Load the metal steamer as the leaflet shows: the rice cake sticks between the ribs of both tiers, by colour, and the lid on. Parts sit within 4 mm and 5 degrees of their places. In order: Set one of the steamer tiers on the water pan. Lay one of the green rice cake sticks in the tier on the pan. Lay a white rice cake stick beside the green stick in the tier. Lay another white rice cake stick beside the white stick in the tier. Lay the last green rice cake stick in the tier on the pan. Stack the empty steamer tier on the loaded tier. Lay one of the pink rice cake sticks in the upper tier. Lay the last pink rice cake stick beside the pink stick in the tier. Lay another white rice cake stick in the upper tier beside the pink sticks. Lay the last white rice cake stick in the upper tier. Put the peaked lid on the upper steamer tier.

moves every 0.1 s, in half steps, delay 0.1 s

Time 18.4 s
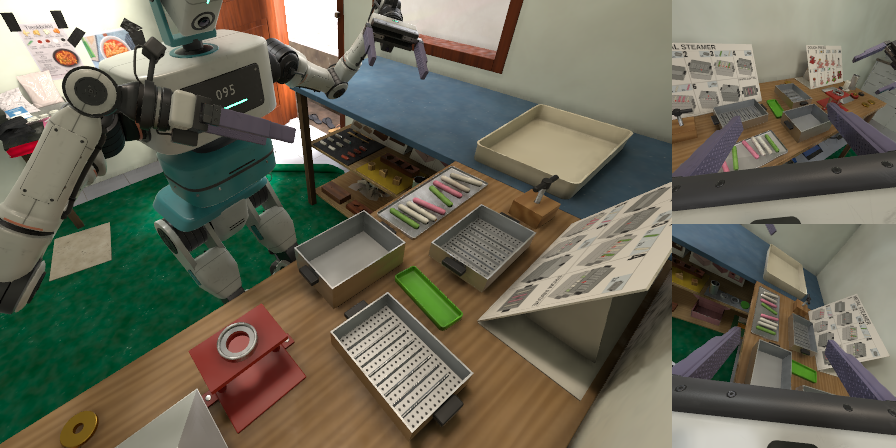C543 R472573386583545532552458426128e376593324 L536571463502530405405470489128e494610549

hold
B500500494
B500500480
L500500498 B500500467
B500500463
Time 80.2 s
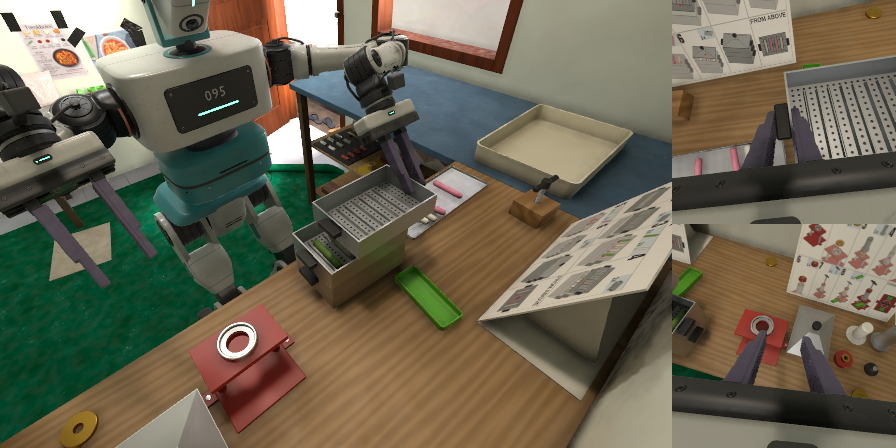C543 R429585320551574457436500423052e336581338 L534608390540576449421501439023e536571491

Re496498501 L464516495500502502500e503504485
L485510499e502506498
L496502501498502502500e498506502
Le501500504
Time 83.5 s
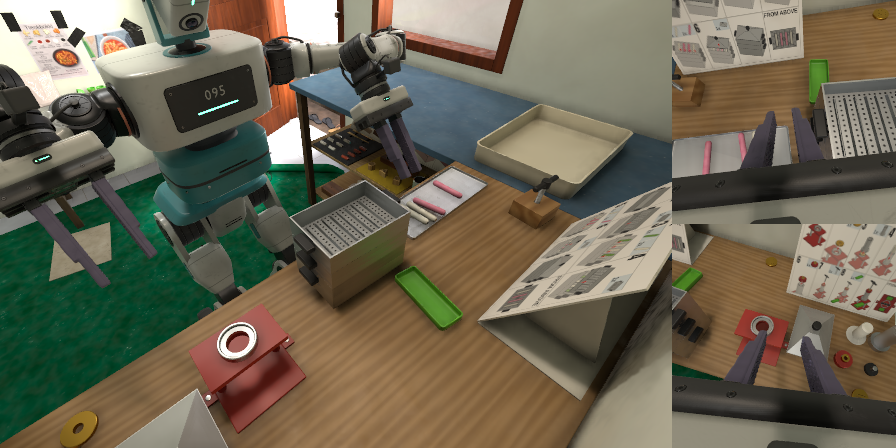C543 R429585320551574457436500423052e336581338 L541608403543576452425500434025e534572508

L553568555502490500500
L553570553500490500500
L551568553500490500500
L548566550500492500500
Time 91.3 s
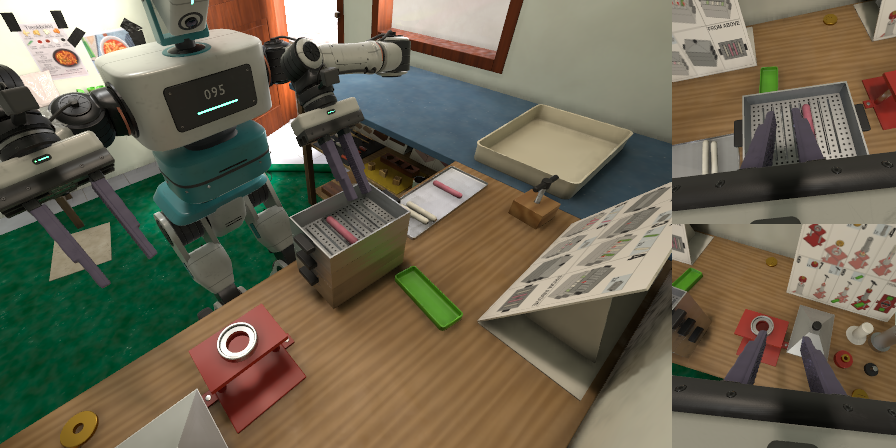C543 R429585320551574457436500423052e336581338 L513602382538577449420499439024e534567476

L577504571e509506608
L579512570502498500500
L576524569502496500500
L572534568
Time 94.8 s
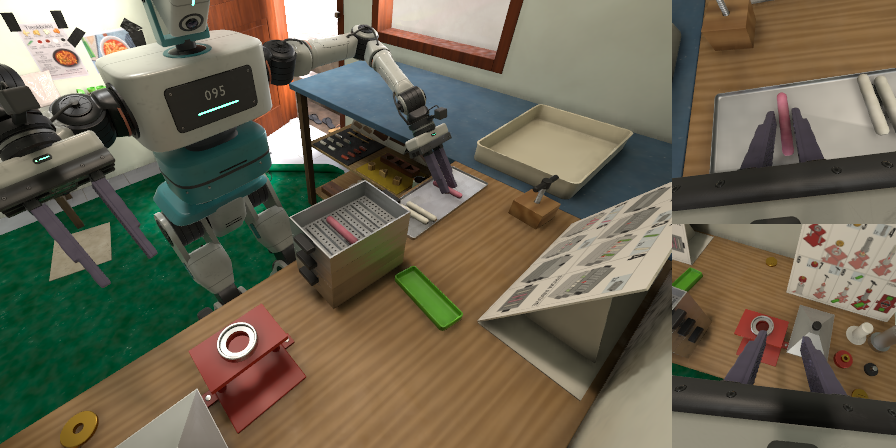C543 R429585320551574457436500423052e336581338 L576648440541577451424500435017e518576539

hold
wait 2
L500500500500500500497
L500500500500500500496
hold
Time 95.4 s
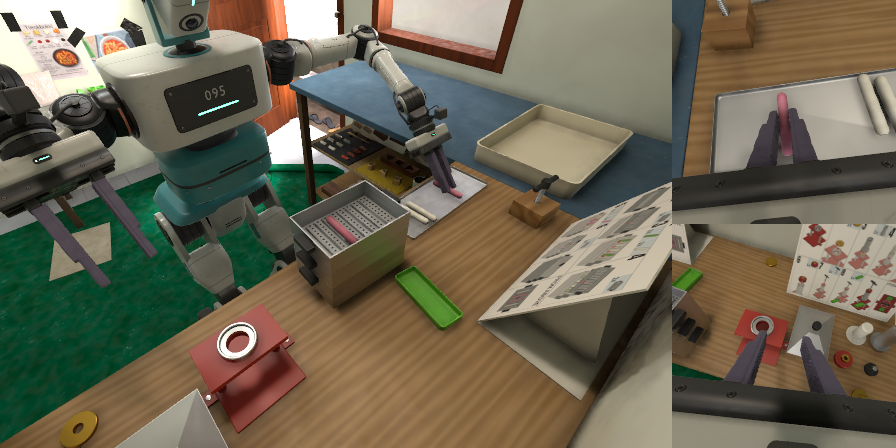C543 R429585320551574457436500423052e336581338 L576648440541577451424500435015e518576539

hold
L500476500
L495452497
L478436480
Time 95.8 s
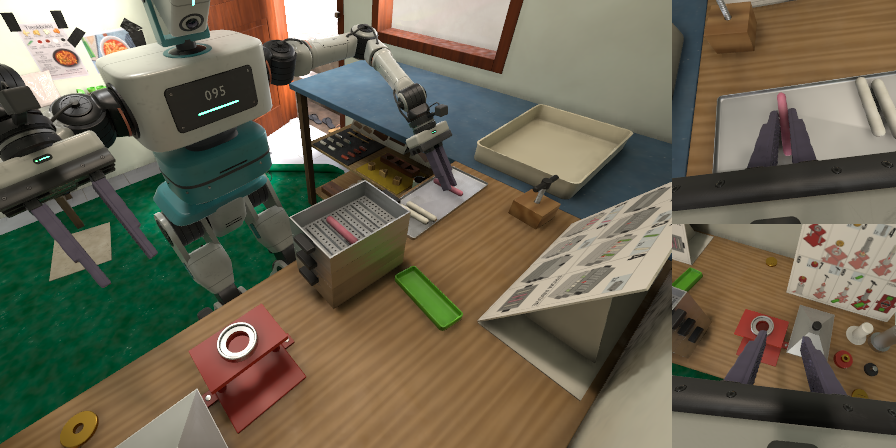C543 R429585320551574457436500423052e336581338 L576642440541577451424500435014e518575540

L460430461
L447436445500502500500
L437444439e527500468
L435446437500502500500e531498459
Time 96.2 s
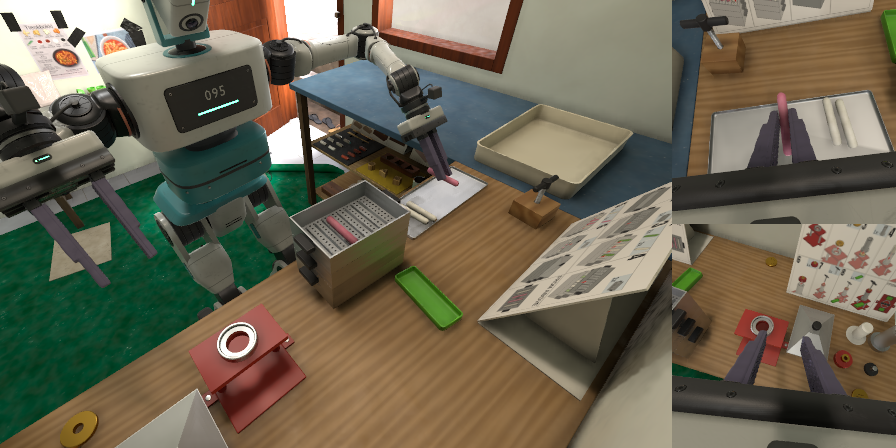C543 R429585320551574457436500423052e336581338 L565628429541577451423500436014e521575536

L433448436e533498451
L433450436500502500500e536500444
L433448436e538492434
L433446438500502500500e534490424
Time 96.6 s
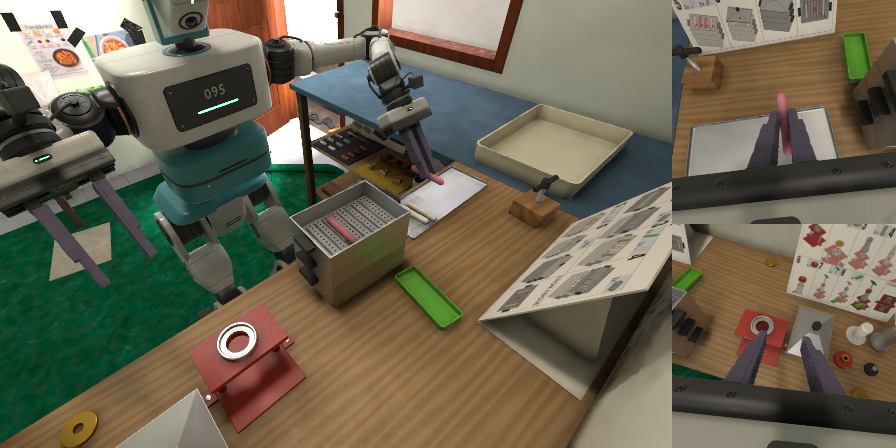C543 R429585320551574457436500423052e336581338 L550616415541577450423500437014e529574523

L435446435500504500500
L435450435
L433452436
L428462432500502500500
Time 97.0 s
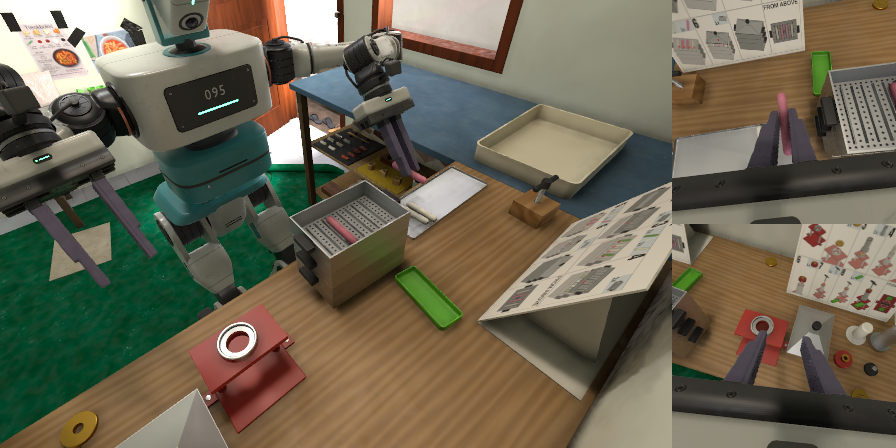C543 R429585320551574457436500423052e336581338 L535605401540577450422500438014e535571503

L427474428
L425488429500502500500e498476393
L425498429498504500500
L428506430
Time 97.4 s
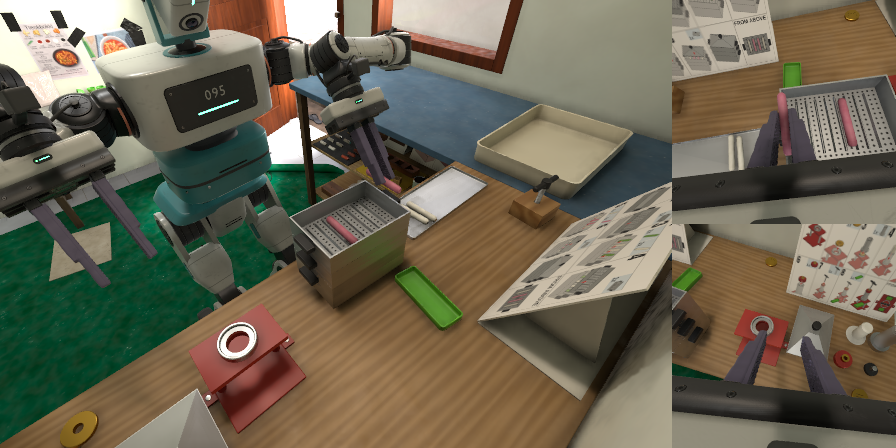C543 R429585320551574457436500424052e336581338 L518602385539577449421500439014e535566479

L435514439
L458526463500502500500
L485534485
L498522498
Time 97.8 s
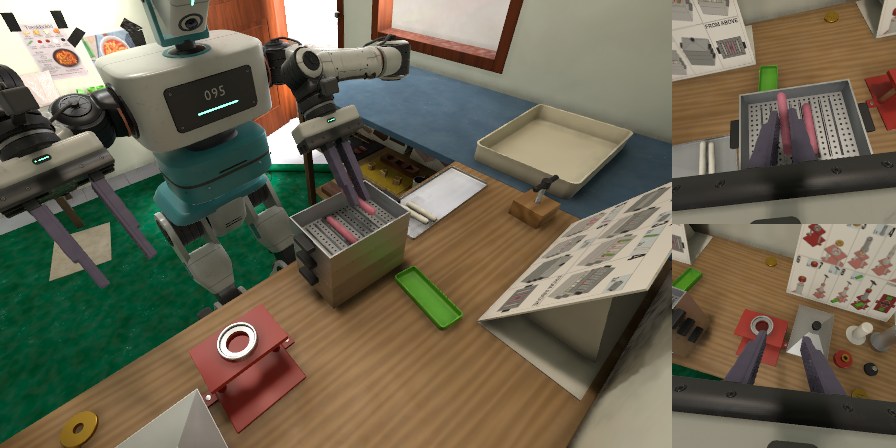C543 R429585320551574457436500423052e336581338 L508607376539577449420500440014e532568466

hold
L500500500
hold
hold
hold
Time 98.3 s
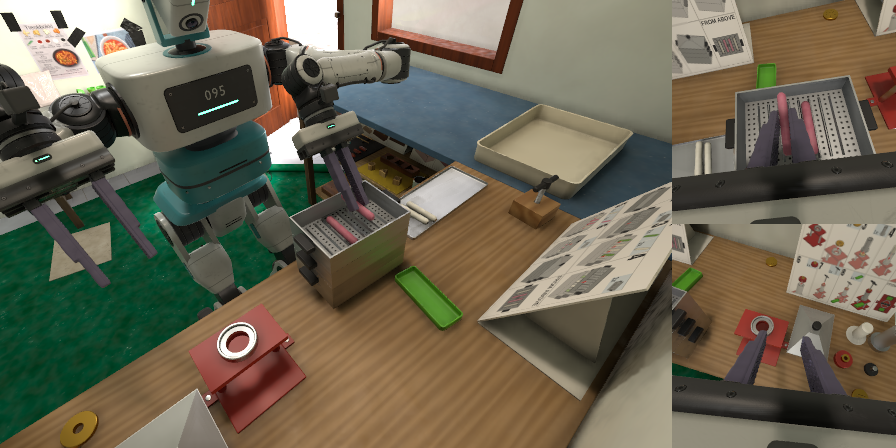C543 R429585320551574457436500423052e336581338 L508608376538577448420500440014e532569466

L500516502
L502530502
L502534500
L500532500
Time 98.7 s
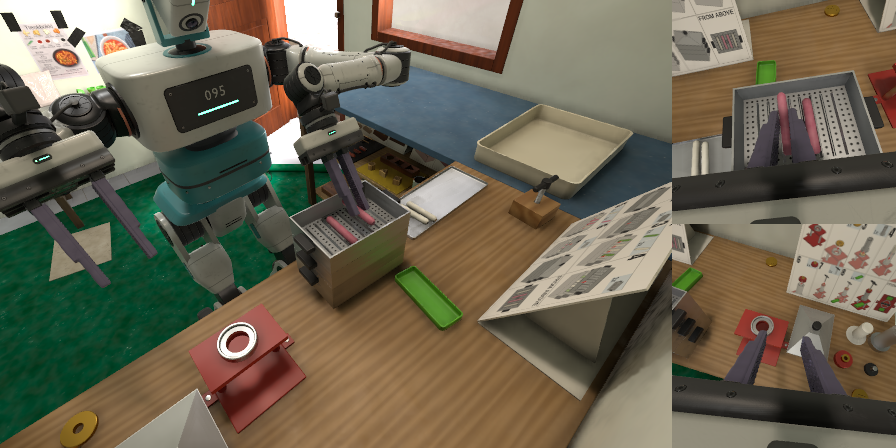C543 R429585320551574457436500423052e336581338 L509613376539577449420500440014e532571467

L498528500
L498522500500500500510
L500512500
L500504500
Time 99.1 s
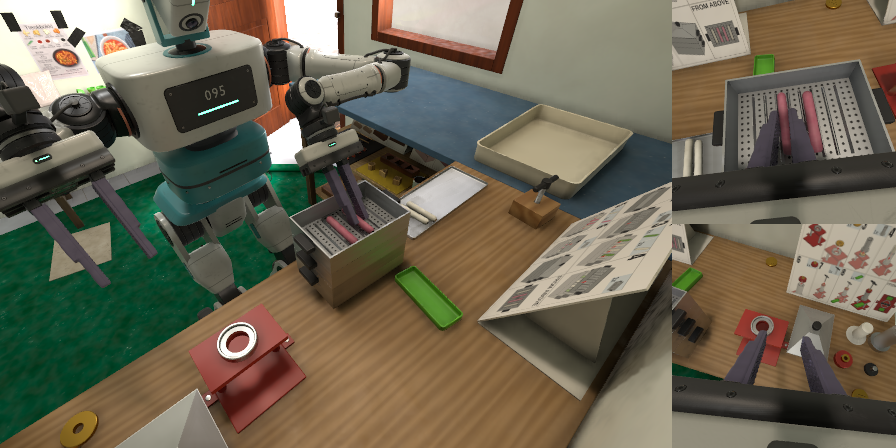C543 R429585320551574457436500423052e336581338 L508618376538577448420500440014e532574467

hold
hold
hold
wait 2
L500478500
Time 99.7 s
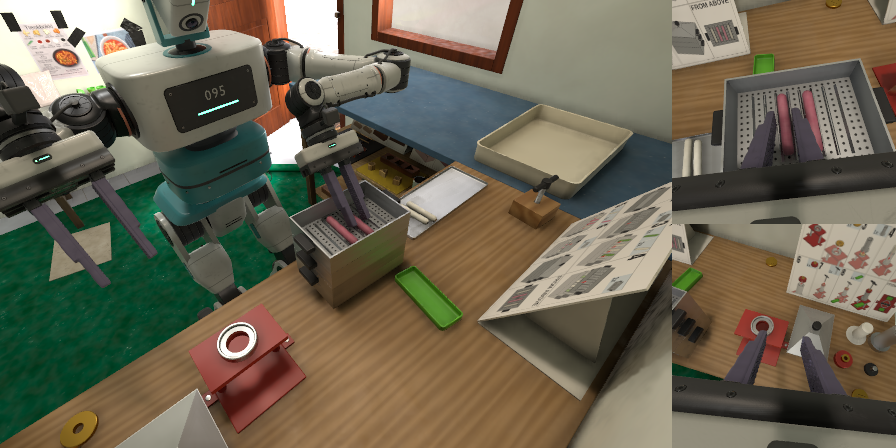C543 R429585320551574457436500423052e336581338 L508618377539577449420500440024e532574467

L502454502
L510432508e499460506
L520426519500498500500e504458522
L542448541500496500500e512476553
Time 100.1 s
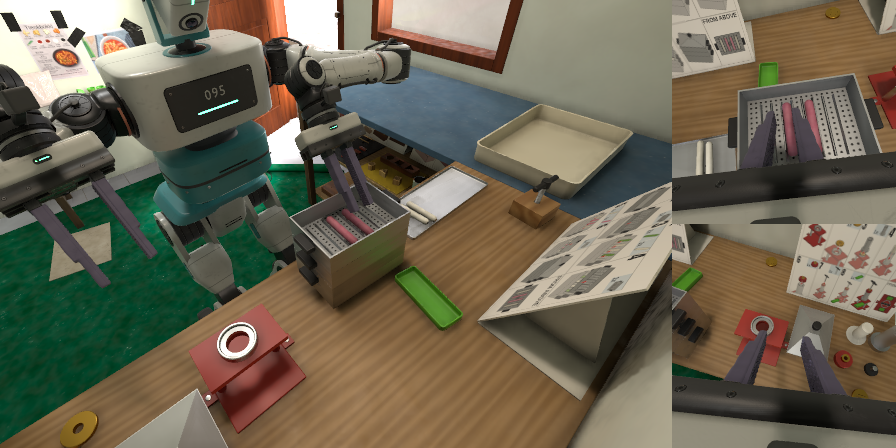C543 R429585320551574457436500423052e336581338 L511604379539576449420500440024e533567469

L565482561500496502500
L574496569500494502500
L573502572502494500500
L570514568502494500500
